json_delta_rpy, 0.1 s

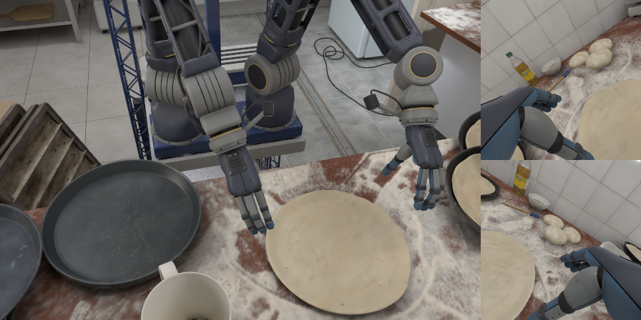R 684 -31 1037, 11 33 -94, 99 -11 8, 81, tips 13 -10 103, 18 89 104, 3 90 105, -11 90 102. L 706 235 1038, 15 -28 -95, -99 -10 -13, 81, tips 13 10 103, 18 -89 104, 3 -89 105, -11 -90 102. Camera 1131 -180 1602, -70 17 -70, 23 97 0

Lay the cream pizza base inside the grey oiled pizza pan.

{"right": {"position": {"x": 12.2, "y": 11.0, "z": -5.5}, "rotation": {"roll": -2.1, "pitch": 0.1, "yaw": 2.2}}, "left": {"position": {"x": 7.3, "y": -2.4, "z": -5.6}, "rotation": {"roll": 1.7, "pitch": 0.8, "yaw": -1.2}}}
